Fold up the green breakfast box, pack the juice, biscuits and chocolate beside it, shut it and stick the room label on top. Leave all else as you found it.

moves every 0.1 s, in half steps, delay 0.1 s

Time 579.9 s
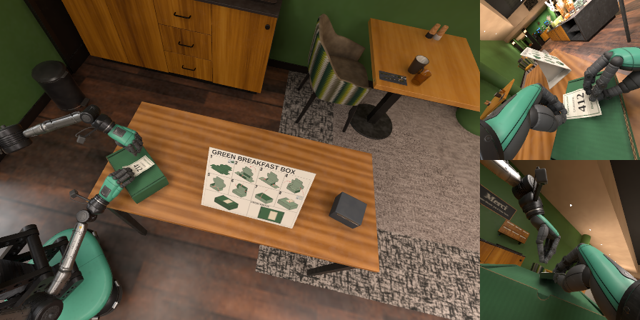C561 R404736361544541580538411524000t515541624i522551626m504558625r487556621l473552610e354755235 L410732379519598493409521535000t515459624i521449625m504451625r487449622l473447609e299711379

R495500496500510500500e503498499 L527512466
R495498496500508500500e503500499 L527512466
R497500496500506500500e502500501 L517516477
L507518490
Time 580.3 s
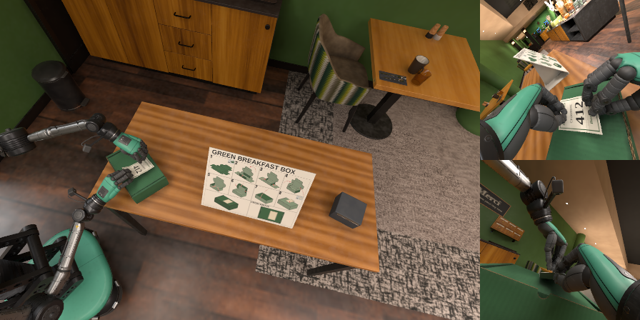C561 R403736359550541577540411522000t515541624i522551626m504558625r487556621l473552610e355755235 L416735372519598493409521535000t515459624i521449625m504451625r487449622l473447609e304712376

L501520498
L500522500
L501522498
L501520498
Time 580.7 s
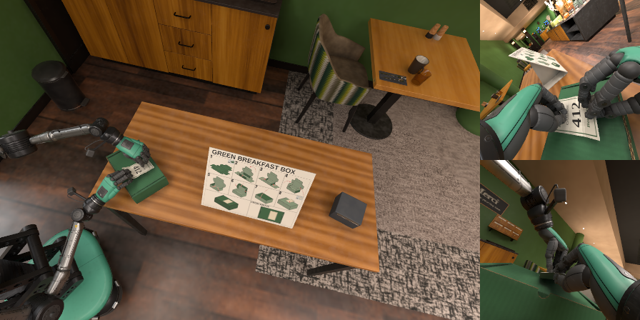C561 R403736359551541576540411521000t515541624i522551626m504558625r487556621l473552610e355755235 L417740371520598493409521535000t515459624i521449625m504451625r487449622l473447609e304714375

L500512500
L500512500t501493498i499505499m500501499
R500498500 Lt501490497i499507498m500502499
hold
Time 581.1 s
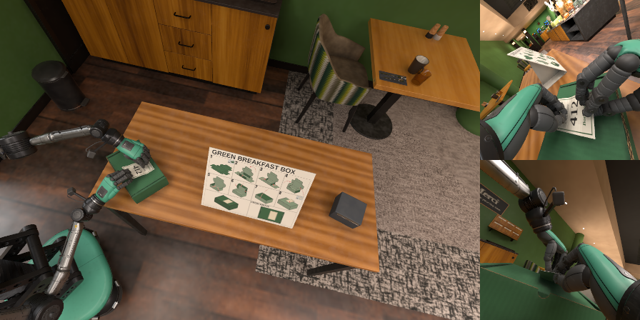C561 R403736359551541576540411521000t515540624i522551626m504558625r487556621l473552610e355755235 L417741371520598493409521535000t515458624i521449625m504451625r487449622l473447609e304715374

Li499507497m500502499
Rt502506498i499495498 Lt501490497
Rt502505498i499496498
Rt501502500i500498500
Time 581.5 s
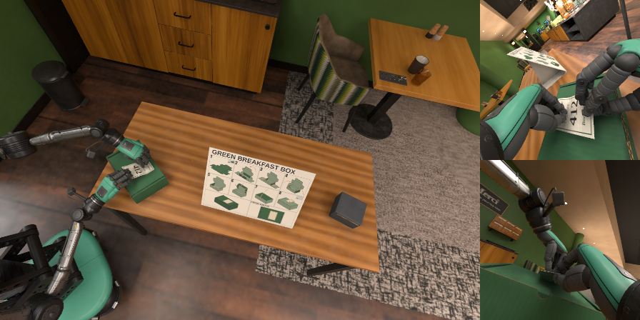C561 R403736359551541576540411521000t515540624i522551626m504558625r487556621l473552610e355755235 L416741371520598493409521535000t515458624i521449626m504451625r487449622l473447609e304715374

Rt500499500i501500500
Rt500498500i500501500m500502500r500502500l500502500
Rt500498500i500502500m500503500r500503500l500503500
Rt500498500i500503500m500504500r500503500l500503500
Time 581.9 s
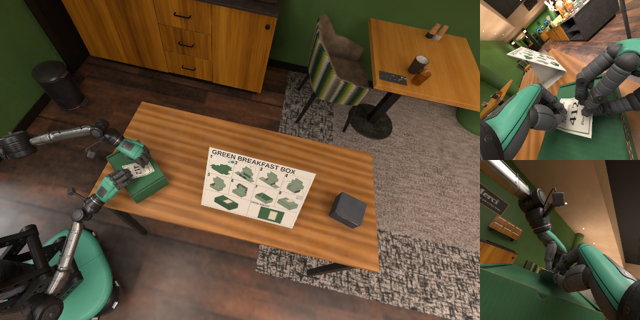C561 R403736359551541576540411521001t515539624i522552626m504558625r487556621l473553610e355755235 L417741370520598493409521535000t515457624i521449626m504451625r487449622l473447609e304715374

Rt500495500i500506500m500505500r500505500l500506500
Rt500490500i500513501m500507501r500507500l499510500
Rt500490500i499510500m500504501l500506500
Rt501492499i499505499m500501500l500507500
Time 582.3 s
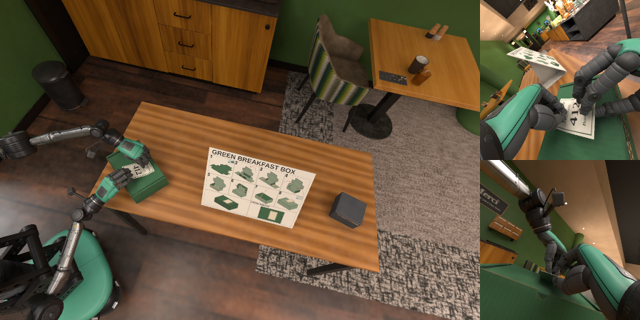C561 R403736359551541576540411521014t515533625i522559626m504564625r487562621l472560610e355755235 L417741370520598493409521535000t515457624i521449626m504451625r487449622l473447609e304715374

Rm500498500 Lt501492497i500506498
Lt501492497
Rt501500500 Lt501492496
Rt501502500 L501510498
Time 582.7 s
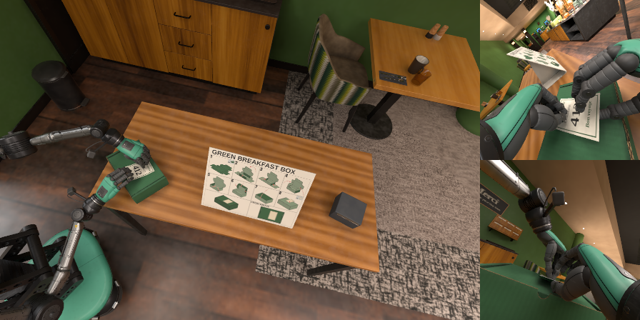C561 R403736359551541576540411521024t515525624i521564625m504565626r487565621l472566610e355755235 L417741371520598493409521535000t515457624i522448626m504451625r487449622l473447609e304715374

hold
Rt501503500 Lt501493497
Li499505498
R496500494t501502501
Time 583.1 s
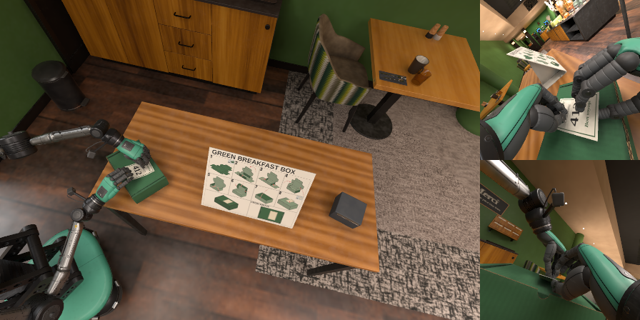C561 R403736359551541576540411521022t515527624i521564625m504564626r487565621l472567610e355755235 L417741370520598493409521535000t514457623i522449626m504451625r487449622l473447609e304715374

R491500487t501502501
R488500483
R486500482t500501500
R489500486 Li499506498
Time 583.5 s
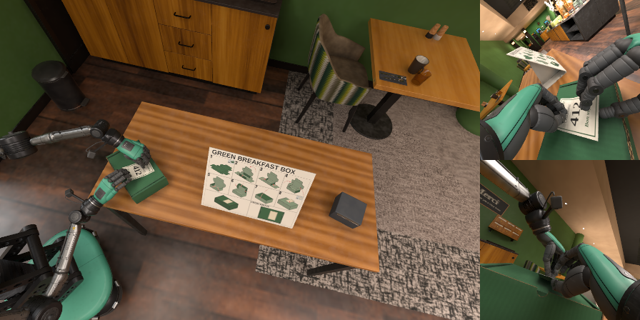C561 R402736357551541576540411521020t516529625i521564625m504564626r487565621l472567610e354755232 L417741370520598493409521535000t515457623i522449626m504451625r487449622l473447609e304715374

R489502486 Lt501492498
R490502484
R489500486 Li499507497
R494500490
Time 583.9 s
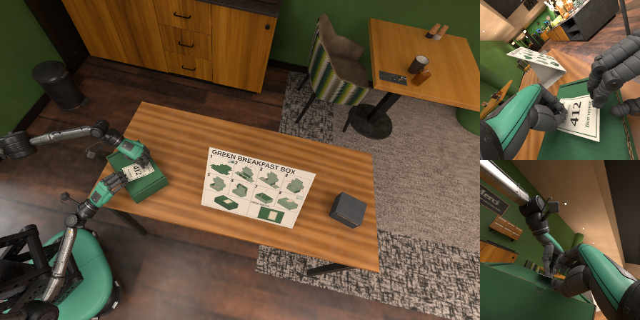C561 R398736353551541576540411521019t516529625i521564625m504564626r487565621l472567610e352756229 L417741370520598493409521535000t514456623i522448626m504451625r487449622l473447609e304715374

R499500497 Lt502491497
hold
hold
hold
hold
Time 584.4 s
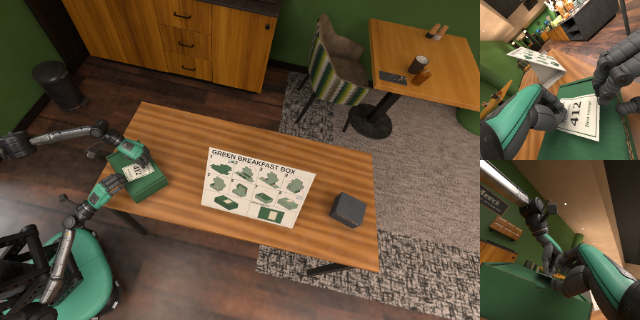C561 R397736352551541576540411521019t516529625i521564625m504564626r487565621l472567610e351756228 L417741370520598493409521535000t515456623i522448626m504451625r487449622l473447609e304715374

R503490470 L491508491t501492497
R504478440 L481508484i499507498
R508474426497500501500 L475508479t502494497i499507498
R514474429496498500500e525478428 L473508478t502494497i499507497
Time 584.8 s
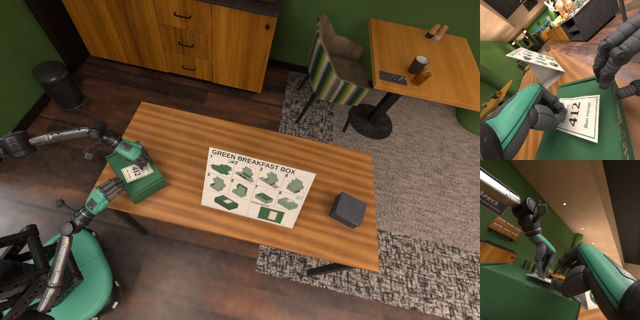C561 R398733344551541576540411522019t516529625i521564625m504564626r487565621l472567610e352756222 L414742368520598493409521535000t514455623i522448626m504450625r487449622l473447609e302716375

R526478432491498500500e541468429 L473508478
R536482438487498500500e549458430 L472506480t502493498
R543484443483498499500e556448434 L472506480t502492498i499507497
R546486445481498498500e561438436 L473506478
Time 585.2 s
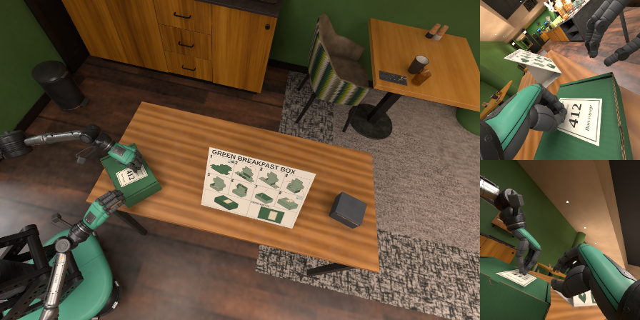C561 R404729329549547573539413529019t516529625i521564625m504564626r487565621l472567610e360749206 L409742364520598493409522535000t514455622i522448626m504450625r487449622l473447609e297719377

R550488446480498499500e560428435 L473506478e475502510
R552488447480498499500e553418439 L475506479
R550488446480496499500e546412440 L474504481
R546490449480496499500e537414447 L474504481
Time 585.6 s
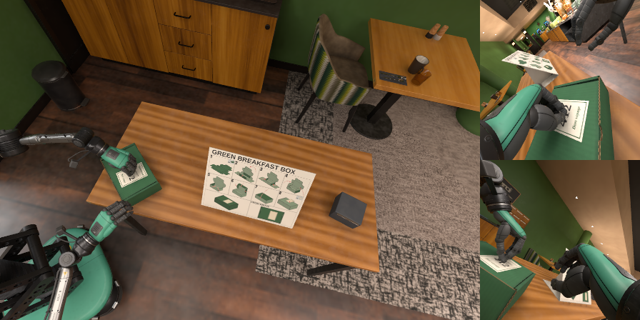C561 R415726318549557567538418543019t516529625i521564625m504564626r487565621l472567610e372734192 L403742359520598493409522535000t514455623i522448626m504450625r487449622l473447609e291719379

R530492470488498501500e521444470 L484504488
R511496490
hold
hold
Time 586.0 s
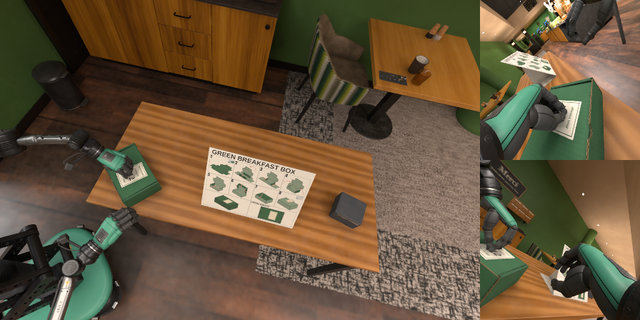C561 R420725312547562563537421549019t516529625i521564625m504564626r487565621l472567610e377721185 L401742357520598493409521535000t514455623i522448626m504450625r487449622l473447609e288720380

L493492497
L486482491
L480480486
L475492483
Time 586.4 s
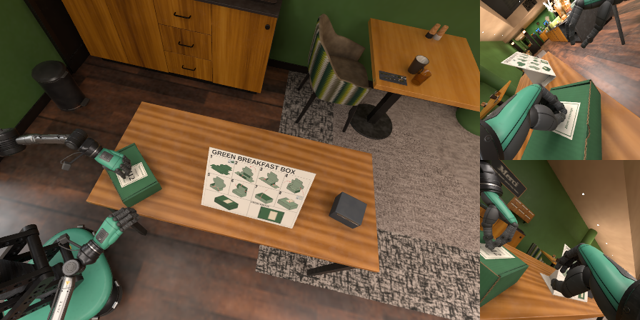C561 R420726312547562563537421549019t516529625i521564625m504564626r487565621l472567610e377721185 L399740356520598492409521535000t514455623i522448626m504450625r487449622l473447609e288720380

L476506484
L485512489
L492516494
L495516497
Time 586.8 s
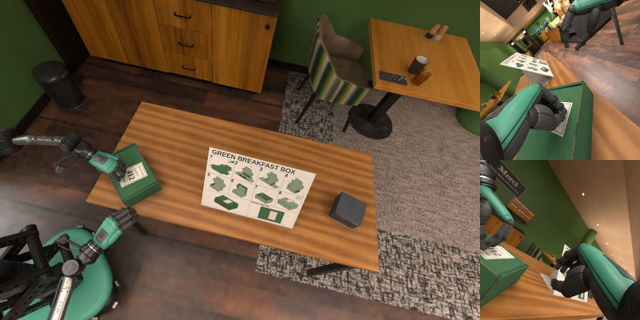C561 R420725312547562563537421549019t516529625i521564625m504564626r487565621l472567610e377722185 L395741353520598492409521535000t514455623i522448626m504450625r487449622l473447609e284721381

L496510498t501500500i499504499m500501499
L500506500t502498499
L506504505t502494498i499507498m500503499
L515504511t502492498i499508497
